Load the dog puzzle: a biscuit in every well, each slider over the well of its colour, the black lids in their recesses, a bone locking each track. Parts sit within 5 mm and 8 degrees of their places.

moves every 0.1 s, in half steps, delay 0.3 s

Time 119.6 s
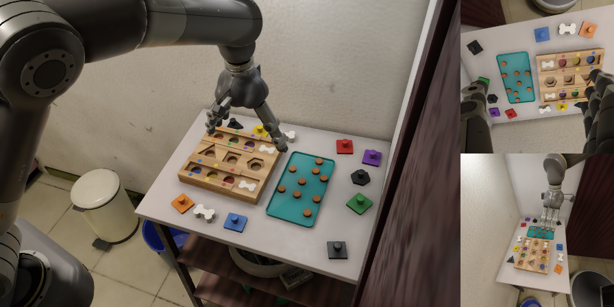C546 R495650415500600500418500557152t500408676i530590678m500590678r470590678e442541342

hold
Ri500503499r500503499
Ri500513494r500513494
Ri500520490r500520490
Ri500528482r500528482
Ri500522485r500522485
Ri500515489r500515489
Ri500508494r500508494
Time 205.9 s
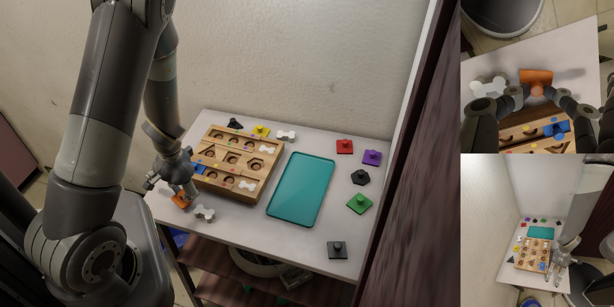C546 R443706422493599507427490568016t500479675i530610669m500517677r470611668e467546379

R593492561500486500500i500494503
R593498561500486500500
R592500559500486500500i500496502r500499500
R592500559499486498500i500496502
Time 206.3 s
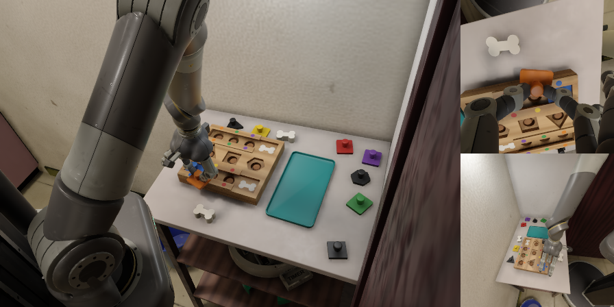C546 R463698434492599506420490559016t500479675i530602673m500517677r470601674e481551372

R592500559501486497500
R592500559502486499500i500497501r500497501
R592502559502484499500
R588508557501486497500i500498500r500496502
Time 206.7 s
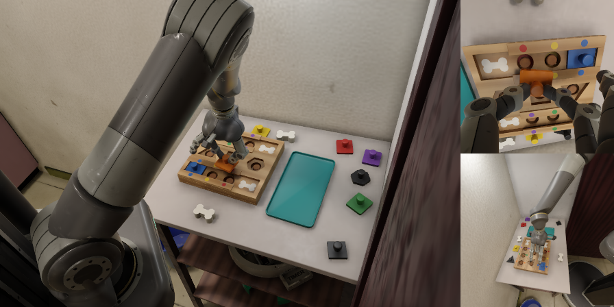C546 R483698448491600504414490550015t500479675i530597675m500517677r470600674e492561373

R579516553501488497500
R558520539501490497500
R532520521
R512514509502498499500
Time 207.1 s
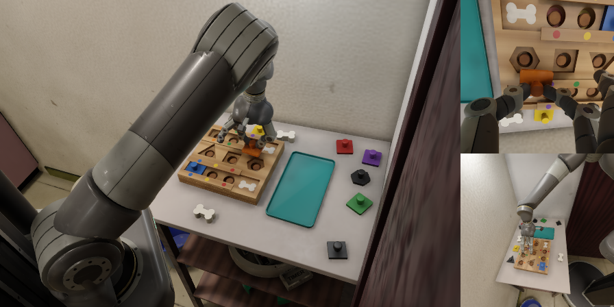C546 R503700460491600503409490540015t500479675i530594676m500517677r470596676e498574378

hold
hold
hold
hold
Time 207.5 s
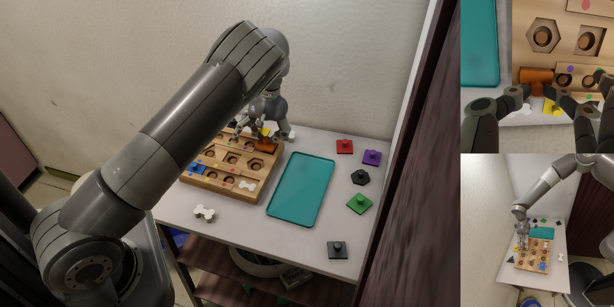C546 R507703463491600503408490538015t500479675i530594676m500517677r470596676e500579380

R500504500499502498500
R500508500498502496500
R498514501
R498518501
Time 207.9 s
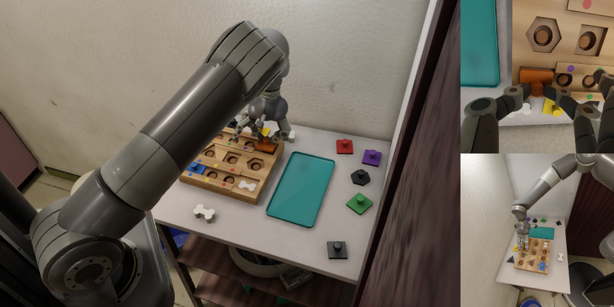C546 R507703463491600503408491538015t500479675i530594676m500517677r470596676e499579381

R500516500
R500512500
R496506502
R493502504
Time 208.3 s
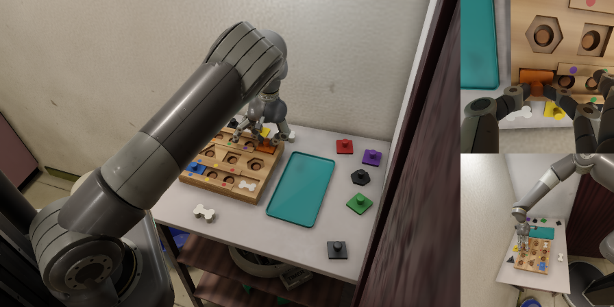C546 R507707464493600503408492539015t500479675i530594676m500517677r470595676e499581382

R485502506
R480502509
R485502506
hold
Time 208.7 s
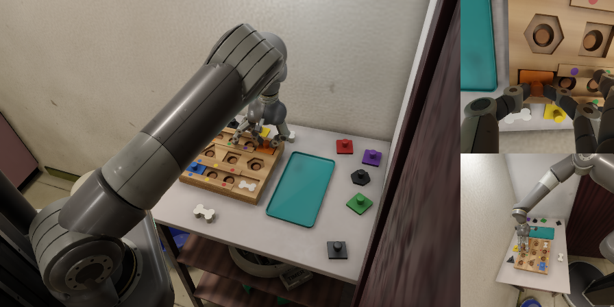C546 R506708464493600503408492539015t500479675i530594676m500517677r470595676e499581383

R500502500
hold
R498502501
R491502505
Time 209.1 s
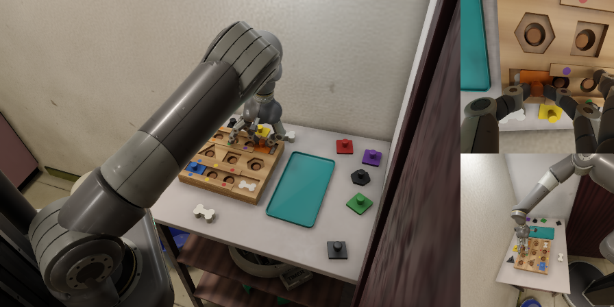C546 R504708465493600503408492539015t500479675i530594676m500517677r470595676e498581384

R478502510
R457502521
R437502530
R426502536
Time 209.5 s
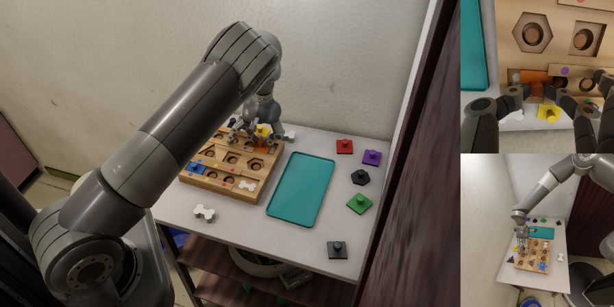C546 R501708466493600503408492539015t500479675i530594676m500517677r470595676e497581385

R421502539e473506530
R419502540501500502500e472508531
R419502540e466506534
R428502535e469506531
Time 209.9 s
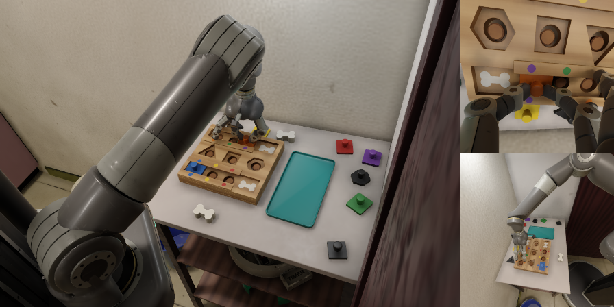C546 R486708473493600503408493539015t500479675i530594676m500517677r470595676e491581391

R438502529
R459502520
R474502512
hold
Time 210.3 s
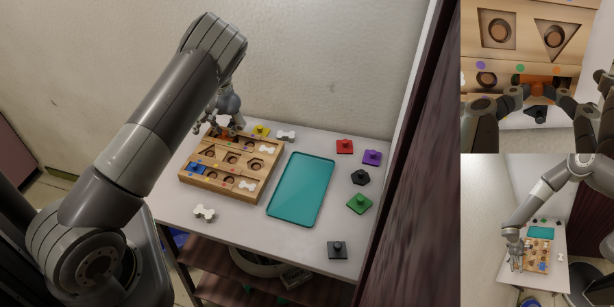C546 R469708482492600503408492539015t500479675i530594676m500517677r470595676e484582398

R496502502
hold
hold
Rt500510496m500486495r500499500
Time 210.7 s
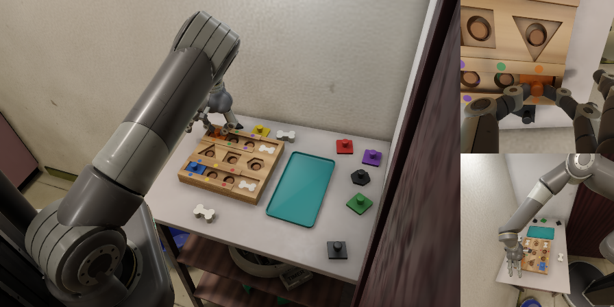C546 R467708483492600503408492539015t500479675i530594676m500517677r470595676e482583400

R502504499t500504499m500495499
R502502499t500499500m500501500r500501500
R502498499t500498500m500502500r500501500
R502488499t500496500m500503500
R505474502t500496500m500503500
R528460505503502501500t500494500i500514493m500506500r500514492
R555456509505504502500t500496500i500517491m500506500r500521487
R577468512506506503500i500521488r500520487
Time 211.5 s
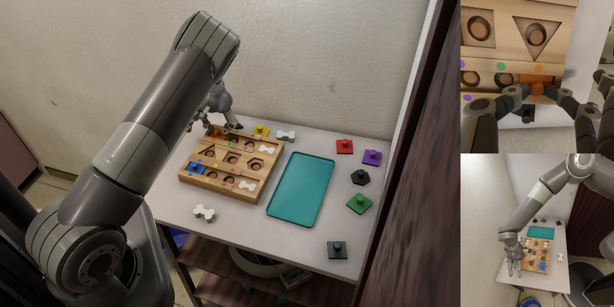C546 R467706483492600503408492539021t500476675i530594676m500520678r470596676e482581399

R590486515506508503500i500515490r500516489
R595500516506508503500i500512491r500510492
R593512516506508503500i500509493r500507494
R582528512507508501500
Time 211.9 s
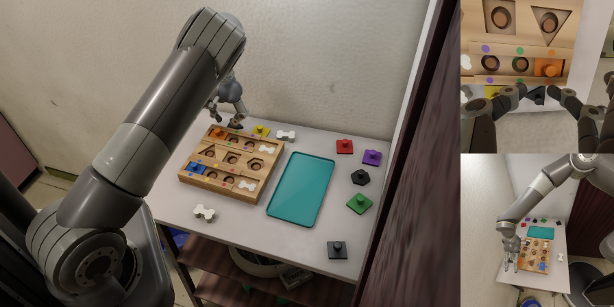C546 R481698485491599507410489542032t500471675i530613666m500526678r470615665e488581394

R565542510506506499500r500503498
R538540507i500501499
R514532504
R503516501
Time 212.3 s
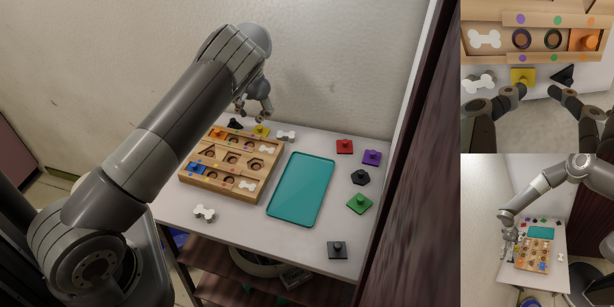C546 R500702488489599512413485546032t500471675i530624657m500527678r470623658e494590393

hold
hold
R499500498
R499502498
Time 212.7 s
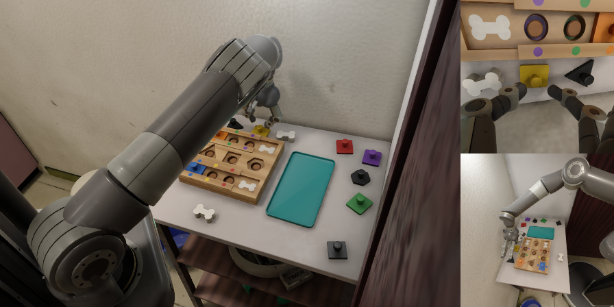C546 R503708489490599513413485547032t500471675i530625657m500527678r470625657e494594394

R500516500501500502500
R500528500
R500530500
R499520498
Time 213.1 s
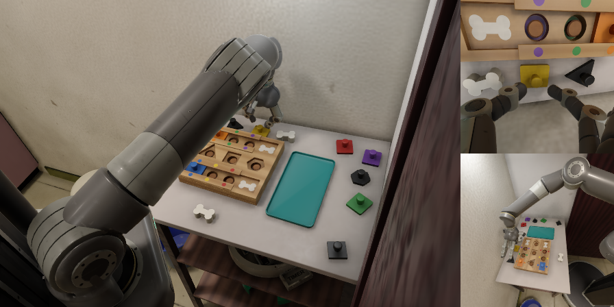C546 R503709489490599514413484547032t500471675i530625657m500527678r470625657e495595394

R499510498
hold
hold
hold
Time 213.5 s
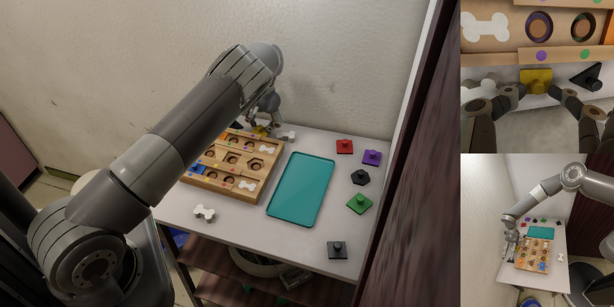C546 R503714489489598514413484547032t500471675i530625657m500527678r470625657e495598395

Rt500503500m500497500
R500500500t500511500m500489500
R500502500
Rt500501500m500498500
R500498500t500505498i500496503m500492497r500497503
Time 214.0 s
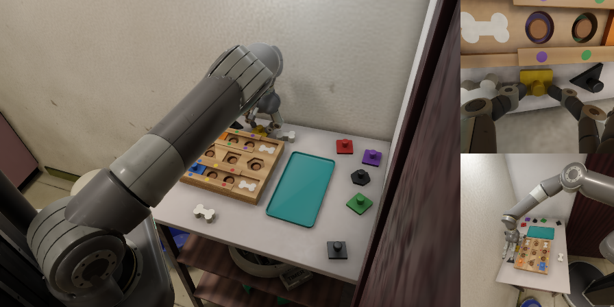C546 R503714489489598514413484547022t500476675i530625657m500522678r470625657e495598395

R500496500t500509496i500493506m500483493r500493506
R500484500t500513495i500493506m500479491r500493506
R499468498i500492506m500482492r500492506
R499444489t500514495i500492506m500482493r500492506e504460482
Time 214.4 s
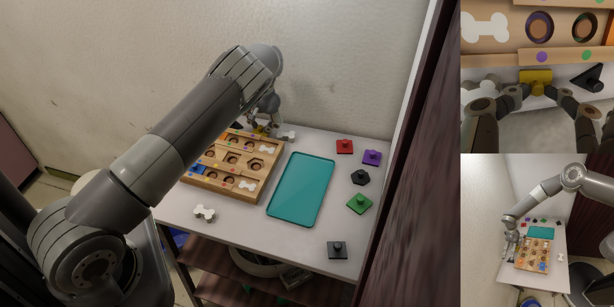C546 R503714489489598514413484547017t500478675i530621660m500518677r470622659e495598395

R496430475i500492506r500492506e506442469
R488442440i500492505r500492505e512426450
R481466410497498499500i500492505r500492505e516424434
R478484396i500492505r500492505
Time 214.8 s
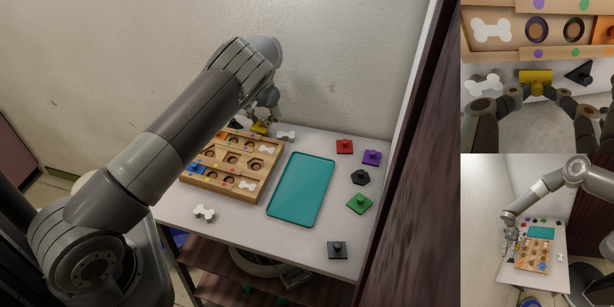C546 R502701485490598514413484547016t500479675i530612667m500518677r470612667e496589391

R477494394i500492505r500492505
R477498394498498501500i500493504r500493504
R478500393497498499500
R478502393497498499500
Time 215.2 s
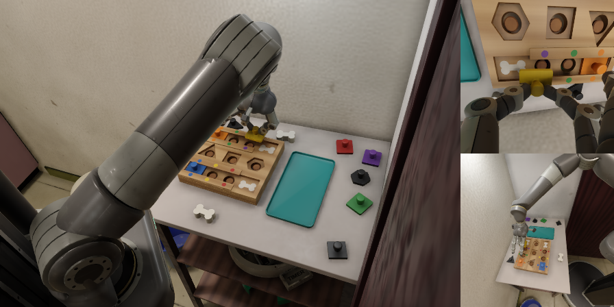C546 R498698465490599513413485546016t500479675i530603673m500518677r470604672e498572376

R478504396
R479510402498498501500i500498501r500498500
R481516415
R486520441r500498501
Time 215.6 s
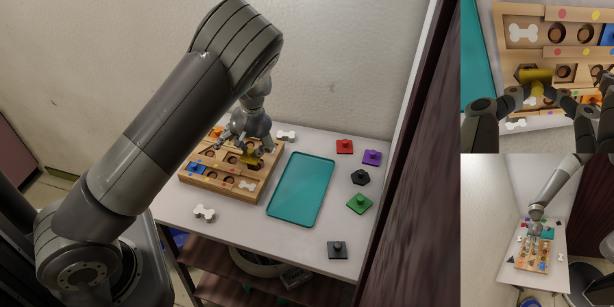C546 R493699441491599513412486545016t500479675i530599675m500518677r470599675e497560363

R494520472r500497501
R499514489
hold
hold
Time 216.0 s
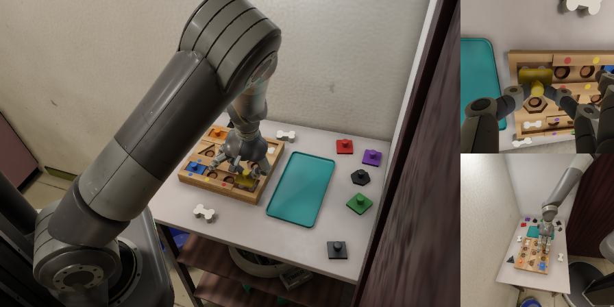C546 R490703427491599512412486544016t500479675i530597676m500518677r470596676e497557358

hold
R500504500500498496500
R498508501499498494500
R498514501500498496500
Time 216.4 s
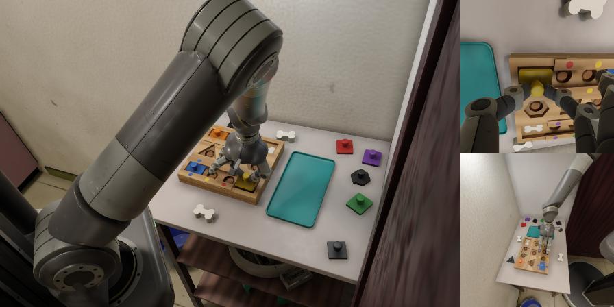C546 R490703427491599512411487544016t500479675i530597676m500518677r470594676e497557358

R500518500
R502516499
R502512504
R498510505
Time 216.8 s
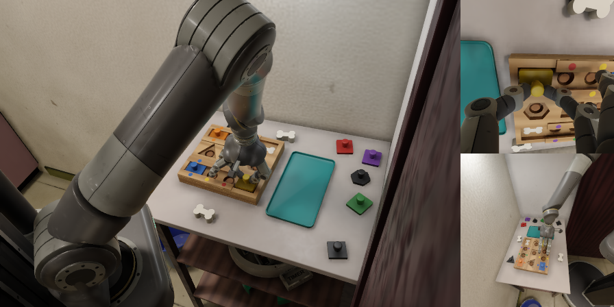C546 R490706427494599512410489543015t500479675i530597676m500518677r470594676e495557361

R493502504
R485502506
R481502511
R488502507
